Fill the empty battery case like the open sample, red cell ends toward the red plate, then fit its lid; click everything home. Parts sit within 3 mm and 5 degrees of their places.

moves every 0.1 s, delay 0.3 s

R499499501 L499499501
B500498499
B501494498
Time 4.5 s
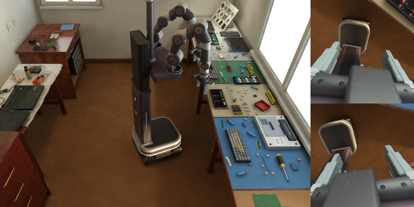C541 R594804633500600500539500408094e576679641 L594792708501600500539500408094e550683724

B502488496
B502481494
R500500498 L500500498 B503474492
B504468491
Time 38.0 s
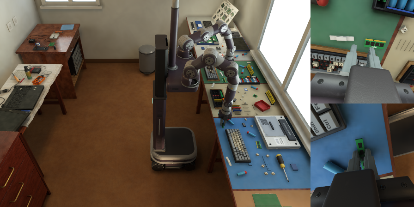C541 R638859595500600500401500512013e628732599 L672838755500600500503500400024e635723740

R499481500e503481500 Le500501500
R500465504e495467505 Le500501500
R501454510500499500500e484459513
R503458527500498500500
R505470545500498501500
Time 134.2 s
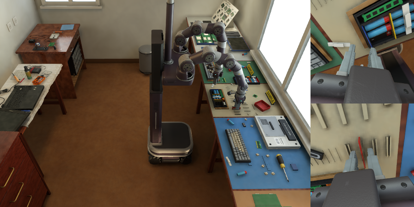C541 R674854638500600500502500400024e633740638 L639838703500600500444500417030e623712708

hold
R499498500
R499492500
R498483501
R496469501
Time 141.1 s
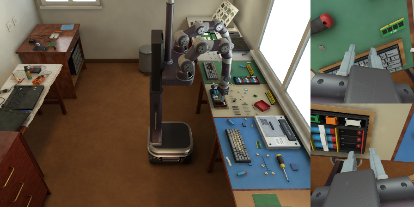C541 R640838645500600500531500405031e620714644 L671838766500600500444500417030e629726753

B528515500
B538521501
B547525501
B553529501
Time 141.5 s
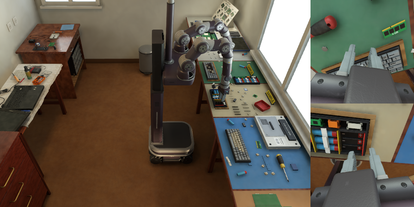C541 R643838647501600501531500405031e623714645 L674837768501600500444500417030e632726755

B556531501
B557531501
B555530501
B552528501
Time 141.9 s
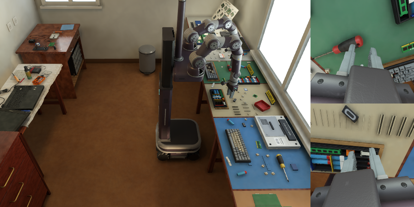C541 R664838659500600500531500405031e642714656 L695838780500600500444500417030e650726765

B545525500
B537520500
B526514500
B515508501
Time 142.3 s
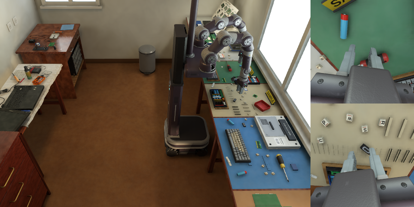C541 R687838673500600500531500405031e664714669 L717838794500600499444499417030e673726779

hold
hold
hold
hold
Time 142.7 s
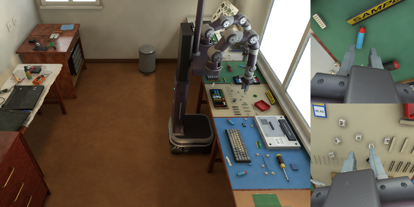C541 R696838679500600500532500405031e676713676 L727838800500600499444499417030e685725786

hold
hold
hold
hold
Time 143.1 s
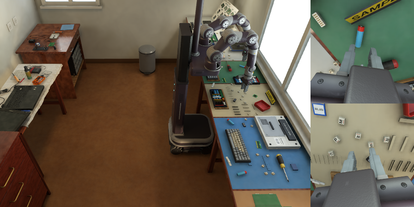C541 R695838678500600500532500405031e676714676 L726838799500600500444500417030e685726786

L499504501
L501511502
L501518502
L501521502
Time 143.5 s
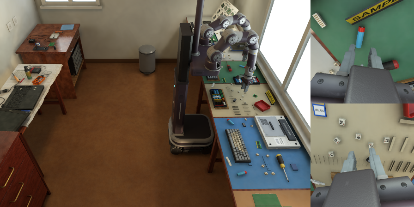C541 R696838678500600500532500405031e676714677 L726838799500600500444500417030e685726786

L500522501
L499521500
L499517500
L499512500
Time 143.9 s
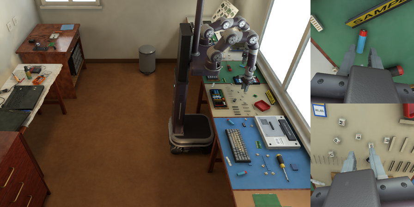C541 R696838678500600500532500405031e676714676 L727846801500600499444499417030e686733787

L499506499
hold
hold
hold
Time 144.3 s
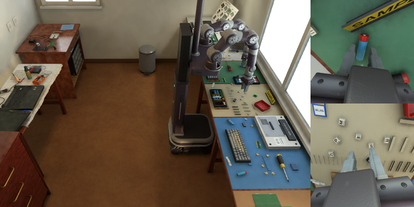C541 R696838678500600500532500405031e676714676 L727853801500600500444500417030e686740787

L499499500
L499500500
L500506500
L500511500500501500500
L500509500
L499504500501500500469
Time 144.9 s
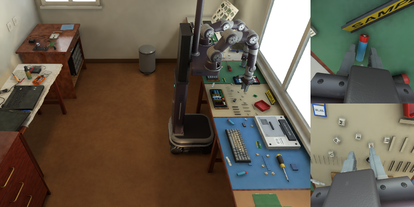C541 R696838678500600500532500405031e676714676 L727854801500600500444500417030e687741787

hold
L499499499500500499500
hold
R499499498 L499498499
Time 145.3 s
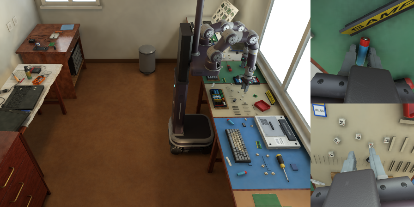C541 R696838678500600500532500405031e676714676 L727857801500600500444500417017e687745787

R499499490 L499491499
R498499479 L499480499
R497499461 L497463496500502500500
R497499446 L492452489500504501500
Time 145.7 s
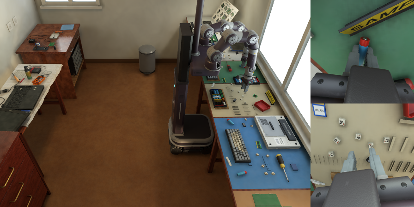C541 R696838678500600500532500405031e676714676 L727857801500600500444500417017e687744787

R496500437 L482457474500509501500
R495500434 L472470460500515501500
R495500433 L466484451500519501500
R496500434 L463493448500520501500
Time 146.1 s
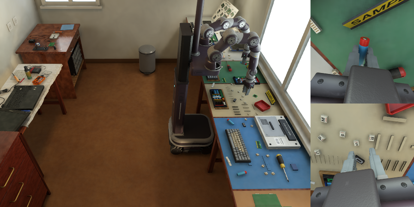C541 R695838664500600501532501405031e676713665 L726844799501600500442501419017e686731786

R496500434 L462498448499520501500
R496499434 L462499448499521501500
R495499434 L462499448499521500500
R496499434 L462499448499521500500
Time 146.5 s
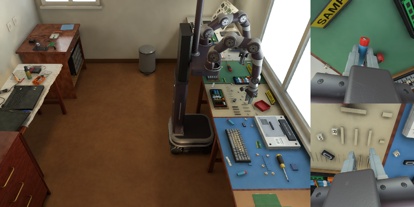C541 R694838636501600502532501405031e673714644 L713836780501600501424501435017e683716775

R496499434 L463500449500520501500
R496499434 L463500449500520501500
R496500434 L464500450499520500500
R497500435 L466499455499519500500
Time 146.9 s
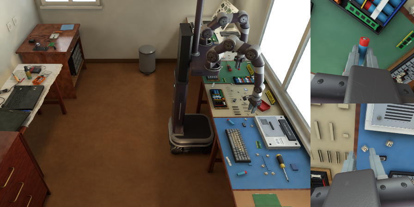C541 R692838609500600502532501405031e668718627 L698836758501600500408501461017e681711759

R497499437 L473500466500514500500
R497498441 L482500479500509501500
R497498455 L491501490500505500500
R498499471 L496500498
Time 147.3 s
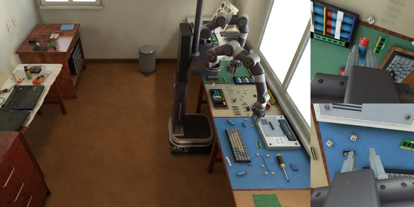C541 R690838581500600501532501405031e663726613 L684836737501600500401501488017e675709741

R499499486
hold
hold
hold
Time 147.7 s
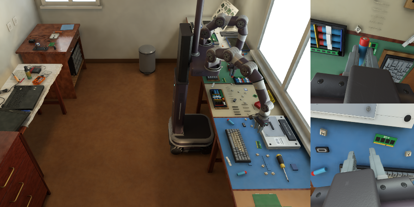C541 R689838561500600501531501405031e660735605 L679836731500600500400500496017e673710735

hold
hold
R499498502 L499500501
L499500502
hold
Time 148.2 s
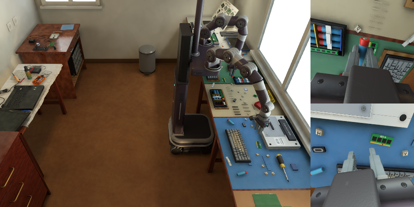C541 R689838560500600500531500405031e660736605 L679836731500600500400500496017e673709735

hold
hold
B497499500
B487495500
B473489500
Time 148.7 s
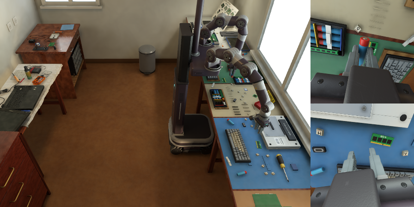C541 R689838560500600500531500405031e660736605 L679836731500600500400500496017e673710735

B460483500
B451479500
B446476501
B444476501
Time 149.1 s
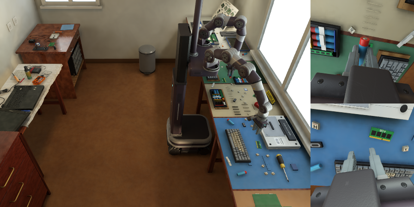C541 R683838557499600500531500405031e654736602 L673837729500600500400500496017e668710732

B447478500
B455481500
B466485500
B478491500
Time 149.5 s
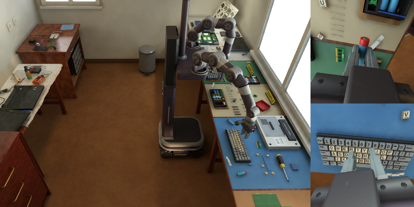C541 R659838546500600501531501405031e633736592 L649836717501600500400501496017e646710722

B491495500
B499491500
B502480500
B501468500
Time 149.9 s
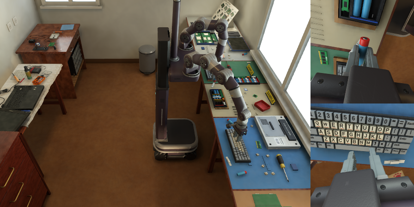C541 R646838540500600501531500405031e618736585 L636836712501600500400501496017e631710716

B500457500
L497498496501500500500 B499448500
R498500499 B499442500
B500440500
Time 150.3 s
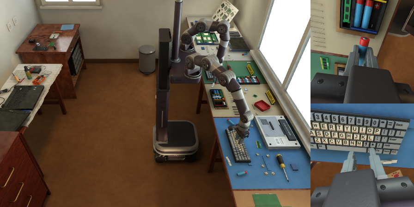C541 R648838532500600500532500405031e618736578 L638837703500600500400500496017e631710708

B500441500
B500445500
B500452500
B500461500
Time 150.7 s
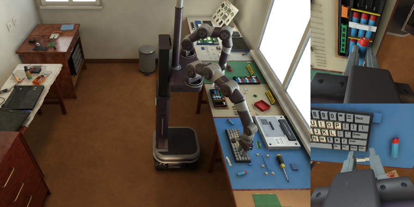C541 R648838506500600501531501405031e618736554 L638836678500600500400500496017e632710684

B499472500
B500485500
hold
hold
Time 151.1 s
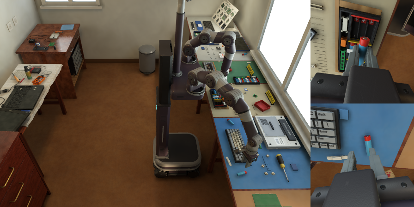C541 R649839487500600501531501405031e619736534 L639836658500600501400500496017e633710664

hold
L498499499
hold
hold
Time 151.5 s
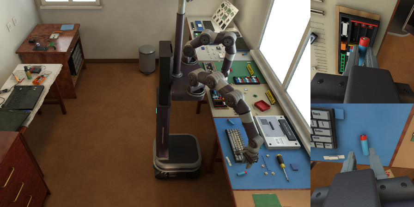C541 R649838486500600500532500405031e619735530 L639836657500600500400500496017e633710660

hold
hold
L501504500
L502510497
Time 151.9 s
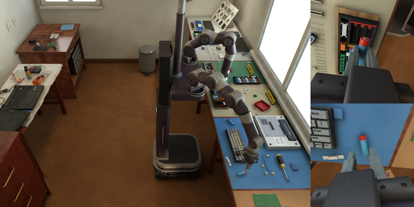C541 R649838485500600501531501405031e619736530 L639836656500600500400500496017e633710660

L502519496500501500500
L501525498e511526494
L500523500e510523496
L500516501e506516498
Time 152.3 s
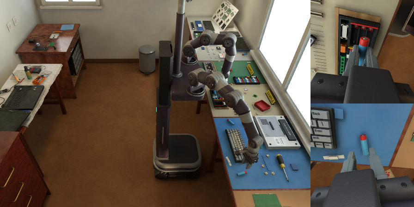C541 R649838485500600500531500405031e619736530 L640839656500600500400500496017e634712659

L499508501e503508500
hold
hold
hold
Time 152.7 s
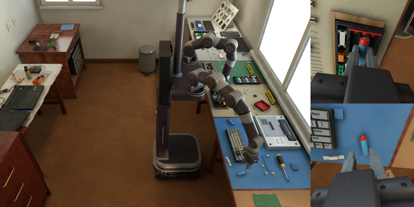C541 R649838485500600500531500405031e619736530 L640848655500600500400500497017e637721657

hold
L499501500
L499504500
L499505500
L499505501
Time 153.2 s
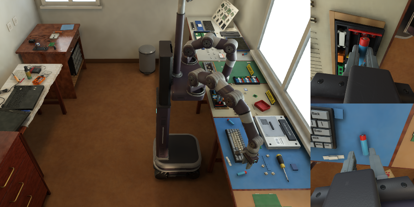C541 R649838485500600500531500405031e619736530 L640849655500600500400500497017e638722657

L499505501
L499505501
L499505500
L499505500
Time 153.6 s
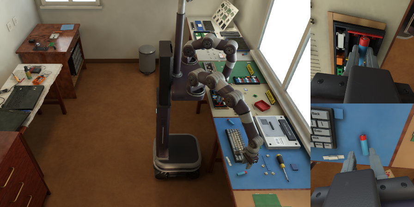C541 R649838485500600500531500405031e619736530 L640851655500600500400500497017e638724656

L499505501
L499505501
L499505501
L499504501499500500510
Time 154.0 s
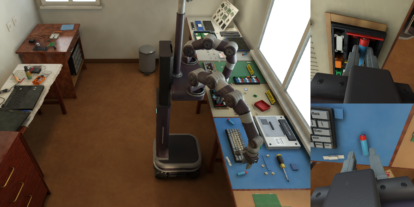C541 R649838485500600500531500405031e619736530 L640854655500600500400500497017e638726656

L499502501499499500507
hold
L499499501500500500500
hold
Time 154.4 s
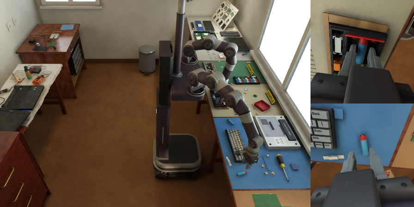C541 R649838485500600500531500405031e619736530 L640856655500600500400500497026e639729656

hold
R496504499 L500491500
R493509497 L500481500500499500497
R492516497500501500500 L499468501500491500500
R493520498 L499460501500481500500
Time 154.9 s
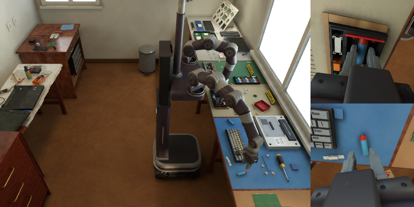C541 R649838485500600500532500405031e619736530 L640855655500600500400500497024e639729656

R495522499 L500466501500469500500
R498521500 L500479502501460500500
R499518501 L500490502501455500500
R499513501 L500496502500455500500
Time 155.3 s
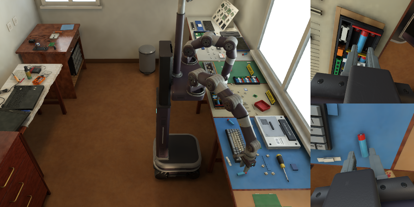C541 R646846484500600501531501405031e618742528 L640842655500600499402500478021e636717658

R499506500 L500498502500455500500
L499499502500455500500
L499499502500456500500
L499500501500460500500
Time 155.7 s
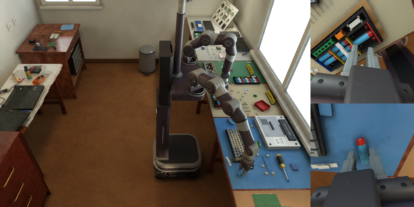C541 R646853484500600501531501405031e618750528 L641838655500600500435501424021e634711659

L500500501500470500500
L499500501500481500500
L499499501500491500500
hold
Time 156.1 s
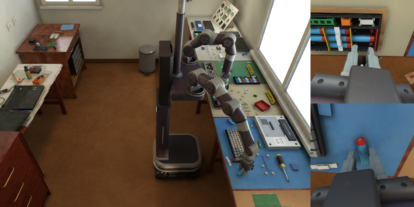C541 R646854484500600501531501405031e618750528 L641838655500600500491500400021e633711659

hold
hold
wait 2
L498500502
hold
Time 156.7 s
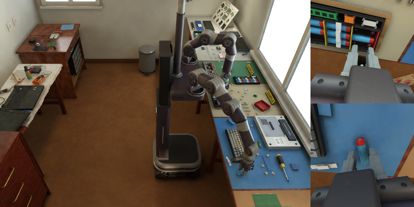C541 R646854484500600500531501405031e618750528 L641838655500600500503501400021e633711659

hold
L499499501
hold
R499500501
R500506501
R500511501
R499510501
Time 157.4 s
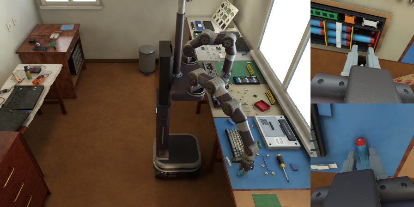C541 R646854484500600500531501405031e618750528 L641838656500600501503501400021e633711660

R499504501499500500469
hold
hold
R499499501
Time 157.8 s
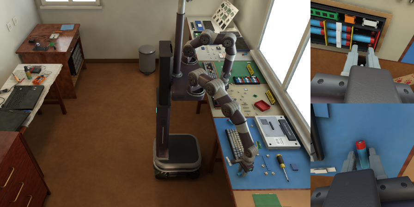C541 R646857484500600501531501405031e618755528 L641838656500600501503501400021e633711660

R499497500 L499500502
R499490501 L503500507
R499478502500501500500 L509499514
R499462508500505500500 L518499526
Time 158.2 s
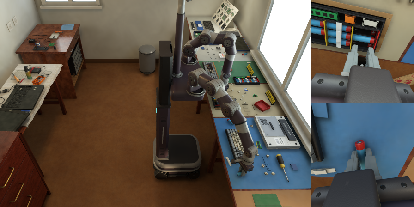C541 R646858484500600500531500405017e618755529 L641838656500600500503501400021e633711660

R499451514500509500500 L526500535
R498461520501513500500 L523500533
R497479524501516500500 L517500526500500499500
R497491525501517500500 L512500519500500499500
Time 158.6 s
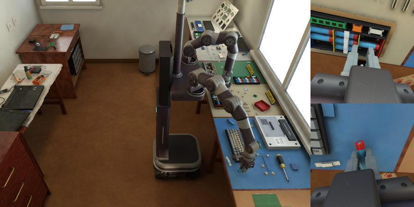C541 R646847485500600499526499403017e619745529 L647838663500600500503500400021e637711665

R498492525501517500500 L511500518
R498491528501519500500 L513500521
R497493543501529500500 L522501532
R497496558501540500500 L530501542
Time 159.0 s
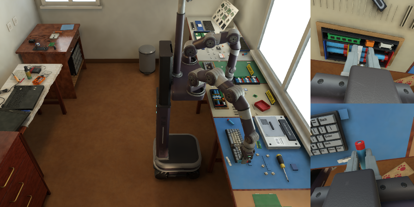C541 R646838495500600499504499400017e619730533 L655838674500600499503499400021e644711675

R496498566501545500500 L534500547
R496498566501546500500 L535499548
R496499565501546500500 L536499547
R496499565501546500500 L535499546
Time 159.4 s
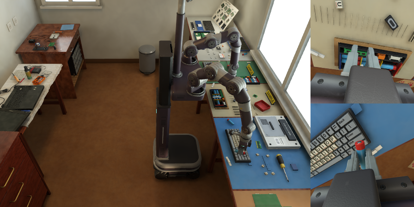C541 R645837514500600499458499409017e621721541 L665838688500600500503500400021e646713686

R496499564501545500500 L534499544
R496499560501542500500 L531500541
R497499547501532500500 L524499531
R498500531501521500500 L515499520
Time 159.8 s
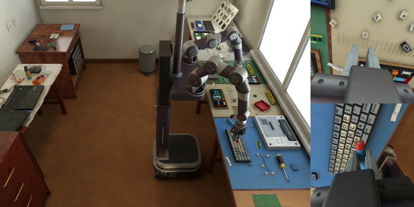C541 R645836541500600499411499455017e625714554 L680838708500600500503500400021e647719700

R498500514501511500500 L507499508500500499500
L502499502
R499499500
hold
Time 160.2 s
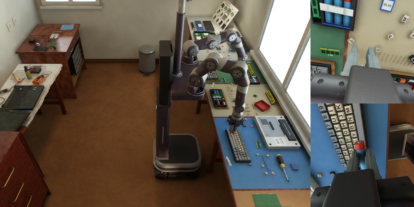C541 R644836558499600499400499495017e629711566 L689838720500600500503500400021e647726708

hold
hold
L500499499
R499500499
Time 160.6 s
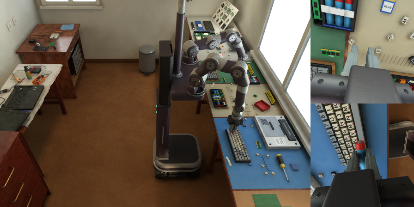C541 R644836559499600500400499497017e629711567 L689838720500600500503500400021e647726708

hold
L499499499
hold
hold
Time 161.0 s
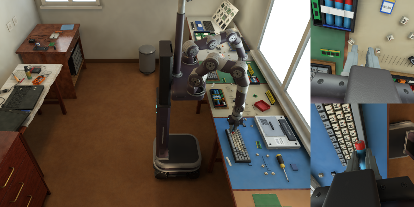C541 R644837559499600500400499497017e629711567 L690838719500600500503500400021e647726708

B500504500
B500514500
B501528500
B501542500
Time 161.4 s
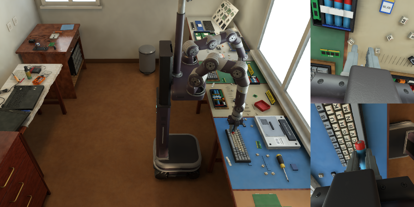C541 R644837559499600500400499497017e629712567 L690838719500600500503500400021e647726708

R500497505 B501553500
B501560500
B501562500
B501559500
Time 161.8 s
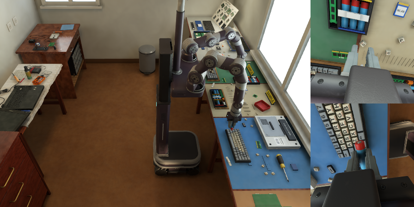C541 R644837571499600500400499497017e629711578 L690838732500600500503500400021e647727718

B501551501
B501541501
B501528500
B501513500
